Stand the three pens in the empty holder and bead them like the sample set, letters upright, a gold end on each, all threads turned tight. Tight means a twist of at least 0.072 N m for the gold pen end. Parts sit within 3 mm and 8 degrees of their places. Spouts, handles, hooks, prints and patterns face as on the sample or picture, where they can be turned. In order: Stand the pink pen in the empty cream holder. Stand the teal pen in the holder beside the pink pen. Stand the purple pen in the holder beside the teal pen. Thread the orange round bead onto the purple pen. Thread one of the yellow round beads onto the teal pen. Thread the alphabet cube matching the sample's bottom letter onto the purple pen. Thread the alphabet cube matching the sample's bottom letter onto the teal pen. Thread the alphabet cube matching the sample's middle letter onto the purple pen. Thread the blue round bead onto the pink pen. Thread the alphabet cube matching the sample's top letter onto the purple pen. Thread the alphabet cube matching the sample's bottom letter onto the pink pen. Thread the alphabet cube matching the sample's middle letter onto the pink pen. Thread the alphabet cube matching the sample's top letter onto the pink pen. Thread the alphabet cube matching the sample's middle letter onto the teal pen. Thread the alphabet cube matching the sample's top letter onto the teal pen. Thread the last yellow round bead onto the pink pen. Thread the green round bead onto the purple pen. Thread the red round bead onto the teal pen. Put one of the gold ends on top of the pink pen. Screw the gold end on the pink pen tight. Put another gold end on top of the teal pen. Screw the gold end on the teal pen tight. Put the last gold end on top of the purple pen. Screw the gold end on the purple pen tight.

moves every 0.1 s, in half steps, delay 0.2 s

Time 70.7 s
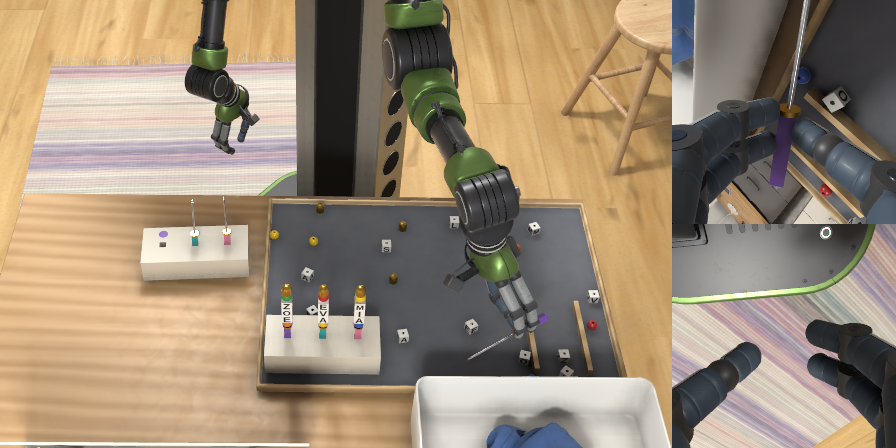C547 R448888686499600500438500421027t500477645i512522647m488522647e446752698 L578794480542577452476560576006t500512644i512489646m488490646e539742578

L486490481503538478500
L484490480503538478500
L483490482505538477500
L481490484507538477500
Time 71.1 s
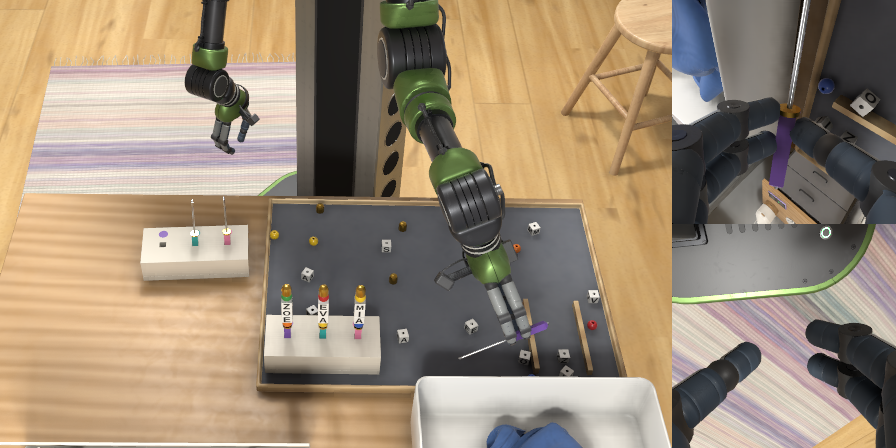C547 R448888686499600500438500421027t500477645i512522647m488522647e446752698 L575792476540572443504560580006t500512644i512489646m488490646e537743579

L481490486507538477500
L479490485507536477500
L477490485507536475500
L475488484507536475500
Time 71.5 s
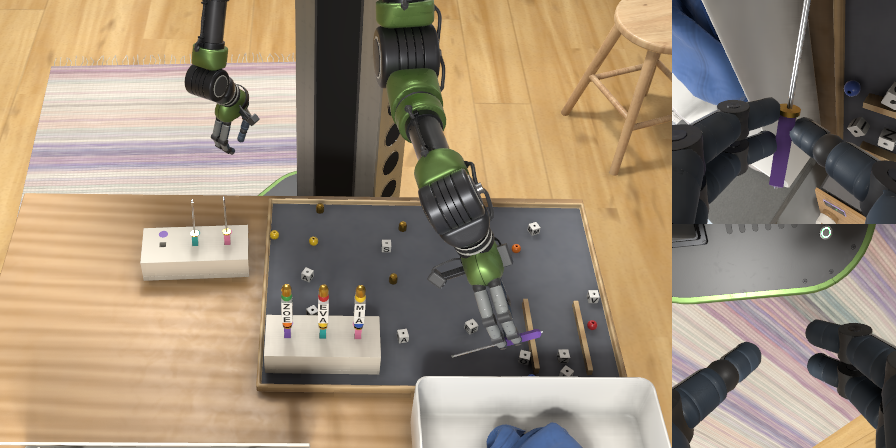C547 R448888686499600500438500421027t500477645i512522647m488522647e446752698 L572790473535569437531555578006t500512644i512489646m488490646e535743579

L472488486509536475500
L470488488509534475500
L468488487510534473500
L466488489510534473500
